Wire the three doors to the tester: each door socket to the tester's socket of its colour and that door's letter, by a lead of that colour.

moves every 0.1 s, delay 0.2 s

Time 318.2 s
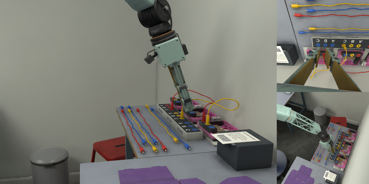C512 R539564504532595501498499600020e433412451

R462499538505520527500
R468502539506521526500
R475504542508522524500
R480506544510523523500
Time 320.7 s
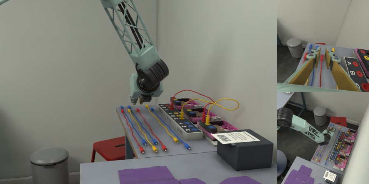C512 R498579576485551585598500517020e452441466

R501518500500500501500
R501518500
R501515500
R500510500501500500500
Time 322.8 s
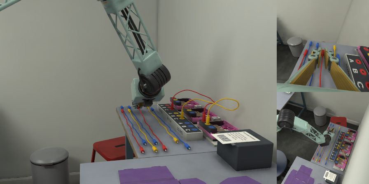C512 R499584576484551584598500519010e454445467

R491466506482488494500
R490467506482487493500
R490469506482487492500
R491470507481486491500
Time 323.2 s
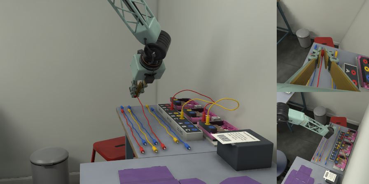C512 R495568578475570567594500535010e445434468

R494472508480484489500
R499475510479481487500
R507480512480478485500
R517487514481476484500
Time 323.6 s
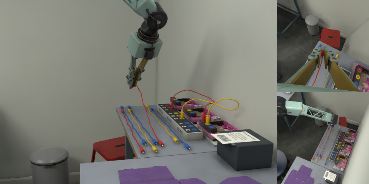C512 R492556581474587541584500554010e435430474

R524495515483475483500
R527499514485474482500
R527500513488474480500
R528499512489474478500
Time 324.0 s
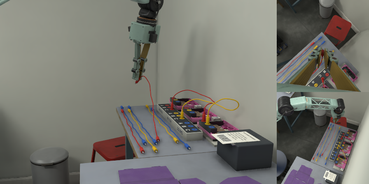C512 R498551586483598514564500576010e433442490

R529499511491473476500
R531500511493473476500
R535503510496474476500
R540506511498476477500
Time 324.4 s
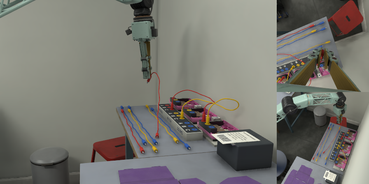C512 R511550591512599496527501596010e429453501

R545512511501478478500
R545519510502480481500
R537525507503485486500
R526526505503490490500
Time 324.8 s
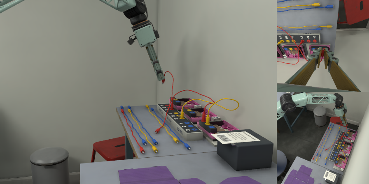C512 R527554595539592501495501600010e424450503

R515523503502494494500
R506517501
R501510500
hold
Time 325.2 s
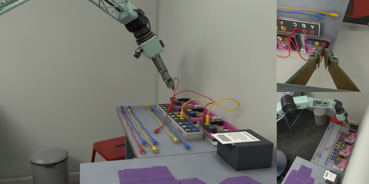C512 R537564597549587508483501598010e426451502

hold
hold
R500504499
R500509499
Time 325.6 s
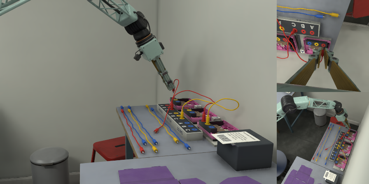C512 R537565597549587509482500598010e427452502

R500514500
R500515500
R500514500
R500512500
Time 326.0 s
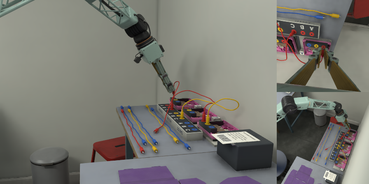C512 R537569596549587508482500598010e427453503

R500510501
R500509500500500500500
R500510500
R500510499
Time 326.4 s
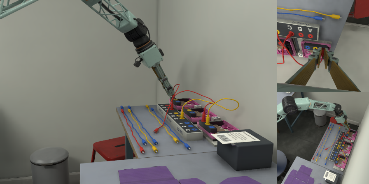C512 R537573597550586509482500598010e428454503

hold
hold
R500502499
R500499499
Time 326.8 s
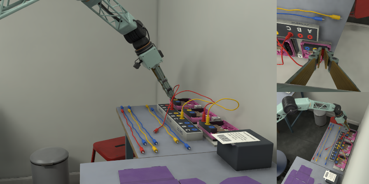C512 R537574597550586509482500598010e427455504

R500498499
hold
hold
R500498500500500500514
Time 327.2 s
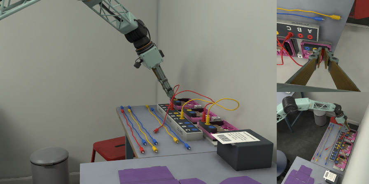C512 R537574597549587509482500598010e428455503

R500498500500500500510
hold
hold
R499498499
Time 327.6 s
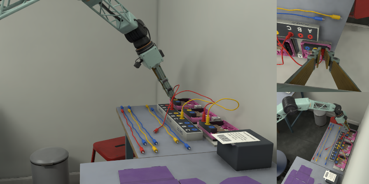C512 R537574596549586509482500598021e428455503

R497495499
R493489497499499501500
R487485493499498504500
R480482484498496508500
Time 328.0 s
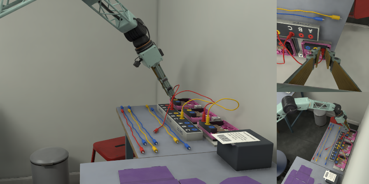C512 R536572596550586509482500598021e427453503

R473480475497493513500
R468485465494490519500
R465489457492487525500
R467494452490485528500
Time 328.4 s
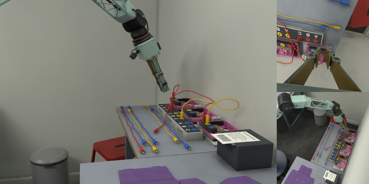C512 R527565589539592510474500597021e425444498

R471496450488483529500
R481499450486481528500
R491504448484480527500
R499508446483479525500
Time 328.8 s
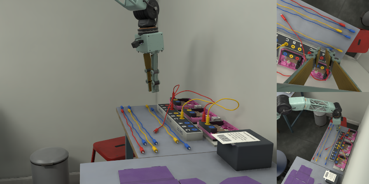C512 R514562570505600502453501588021e431438488

R502510445481478524500
R504511445478477522500
R503513447476477519500
R502515448475477517500
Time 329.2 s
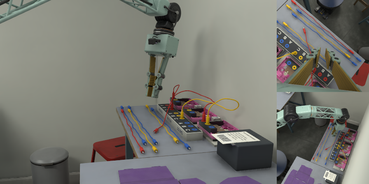C512 R514564548478595478428500570021e445456488

R503517448474477515500
R504522452475478512500
R504524458476481509500
R503520468480484505500
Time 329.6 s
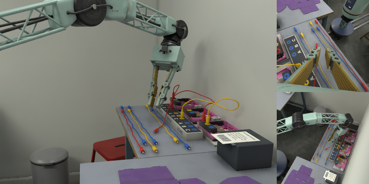C512 R515570527472578444410499544021e453481495

R504518480486489503500
R502509488491493501500
R502505495
R499501498498498500500
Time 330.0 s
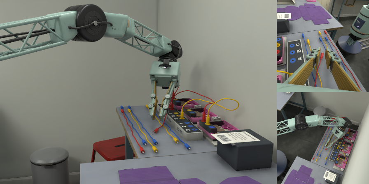C512 R517578515479562425404500527021e452494500

hold
hold
R499504501498495500500
R498509501496490501500
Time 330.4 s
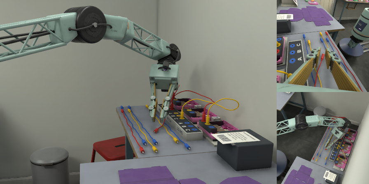C512 R517579515481560423403500524021e452495501

R496513502495488501500
R497514500495490500500
R498514500497494499500
R500513501
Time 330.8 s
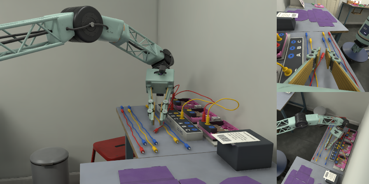C512 R516582515489556418401499513021e448495504

R501510500
R500507500
R500504500
hold
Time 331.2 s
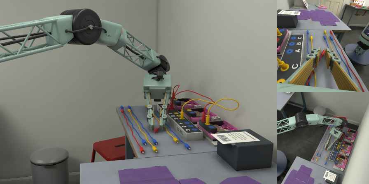C512 R515587515493554416400500509021e447497506

hold
R500501500501500500479
hold
hold
R500501500500500500500
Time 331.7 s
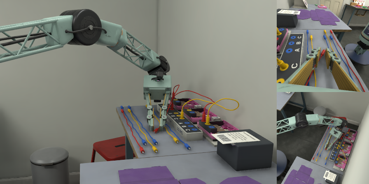C512 R515588515493554416400500509021e447497506

hold
hold
hold
hold
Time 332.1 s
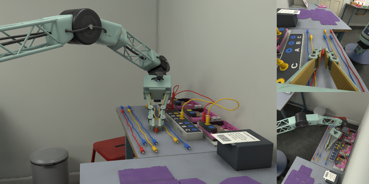C512 R515588515493555417400500509011e447496506

hold
R500496500
R500491501
R499481502503502500500
R498473504507504499500
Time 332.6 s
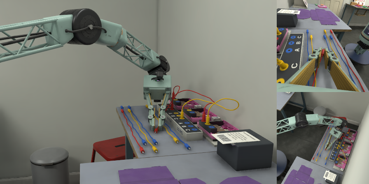C512 R515588515493554416400500509011e447496506

R495462505513509498500
R493456507519512497500
R491455506522514497500
R490458507523515496500
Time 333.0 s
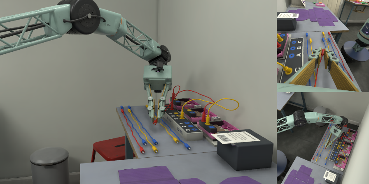C512 R514577516490561421401502514011e446485503

R492462507523515495500
R493465511524517493500
R496469514524518491500
R500476519524520490500
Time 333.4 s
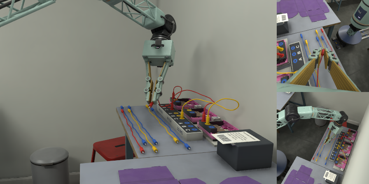C512 R511561519483581444405502532011e444455489

R505483524524521488500
R509491528523522486500
R510494531521522484500
R511497532519522483500
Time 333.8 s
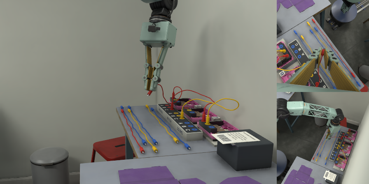C512 R510551526485596475418502557010e438432475

R510497533518521481500
R511498534516521479500
R510499536514520479500
R511503539511518480500
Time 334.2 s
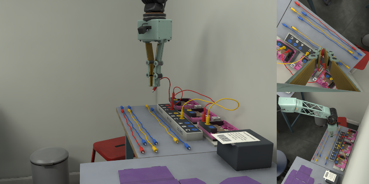C512 R515550539504600501440501580010e429418467

R511507541509516482500
R512512546507514484500
R514516551506512485500
R514523551504510486500
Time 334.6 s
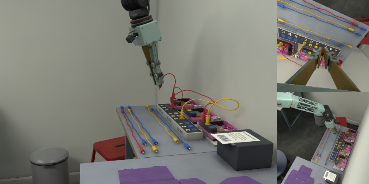C512 R520551554531595511463501593010e420414471

R513527546503509487500
R511529535503506489500
R509530524503504492500
R506525512
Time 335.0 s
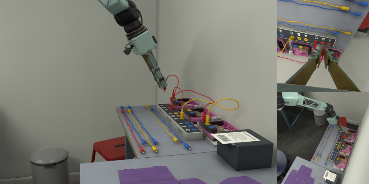C512 R525559573547588509479501598010e419426487

R502519505
R500510501
hold
hold
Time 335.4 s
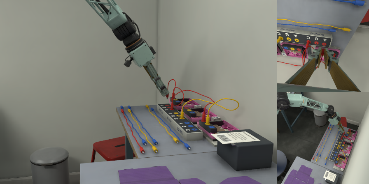C512 R528569579553584509483501598010e421435494

hold
R500504500
R500509500
R500513501
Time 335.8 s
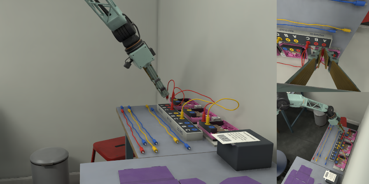C512 R528570579553584510482500598010e421435494

R500514500
R500513500
R500511500
R500509500
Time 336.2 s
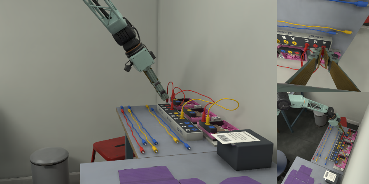C512 R528574579553584509482500598010e422437495

R500509500
R500510500
R500510500
R500509500
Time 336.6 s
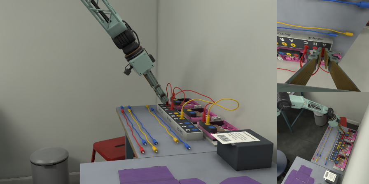C512 R528577579554583510482500598010e422438496

hold
hold
hold
R500503499
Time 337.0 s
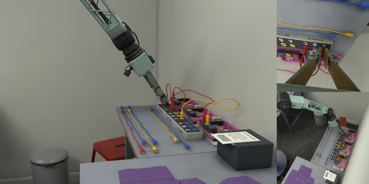C512 R528578580554583510482500598010e422439496

R500499499
R500498499
hold
hold
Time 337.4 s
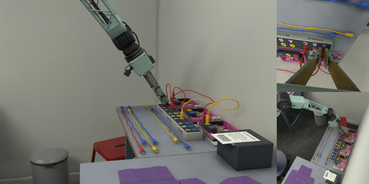C512 R528578580554584510482500598010e422439496

R500498500500500499514
R500498500500500500509
hold
hold
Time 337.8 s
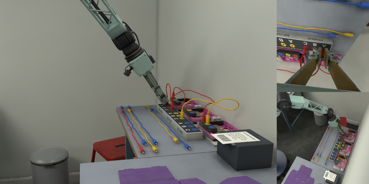C512 R528578580554584510482500598010e422439496

R499499500
R497495499
R493490499499501501500
R488484498499502503500
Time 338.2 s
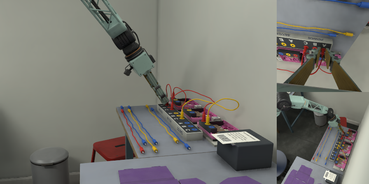C512 R528578579554584510482500598020e422438496

R482481498499505507500
R475481496498510513500
R470485497498514519500
R466489497498517524500
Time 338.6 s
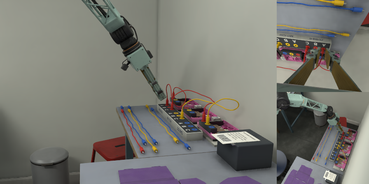C512 R523572579551586508485500599020e419434494

R466491497500518527500
R467495498502519529500
R471496497504521529500
R477498498506522527500
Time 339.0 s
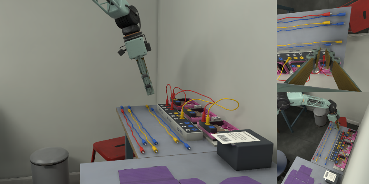C512 R510566577525597499507499600020e421436494

R483501498507523526500
R488503497509524524500
R491505497511524523500
R491504495514525521500
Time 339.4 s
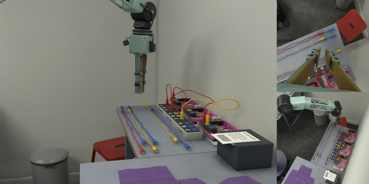C512 R499565577492600504538499593020e431442491

R491505496516525520500
R490505494517525519500
R491504494518524516500
R491506493518523514500
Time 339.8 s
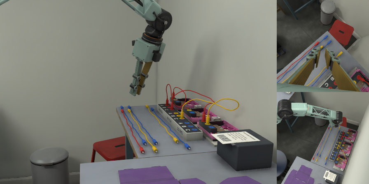C512 R495567576470592527567500574020e440441481

R492506493517522512500
R494510493516520509500
R495511494515519507500
R496513494514518506500
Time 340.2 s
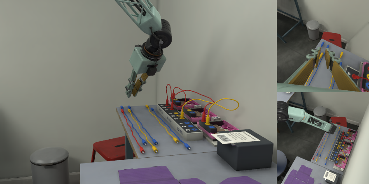C512 R491569574468575558587500549020e443433469

R497517495513517505500
R498519496512516504500
R499516497510513502500
R500512497507509501500
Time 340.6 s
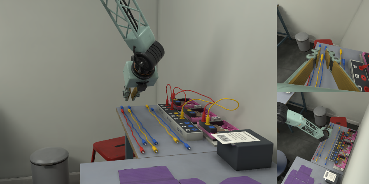C512 R489574572480559578597500525020e445431464

R500506499
R500503499501501500500
hold
hold
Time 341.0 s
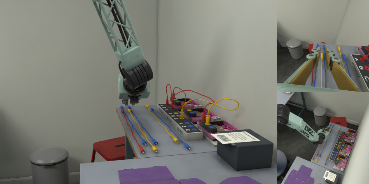C512 R489579571491550586599500511020e447434465

R500504504500497501500
R500508507500495501500
R500513509499493500500
R499513507500494500500
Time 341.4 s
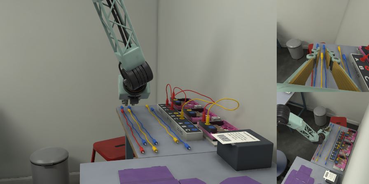C512 R489579571490550586599500512020e448435465

R500513504500497500500
R501513501
R500509500
R500508500
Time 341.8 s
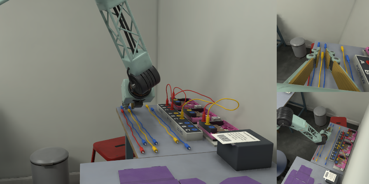C512 R489585574483551585598501520020e452442467

R500504500500500500500
hold
hold
R499503500500500500481
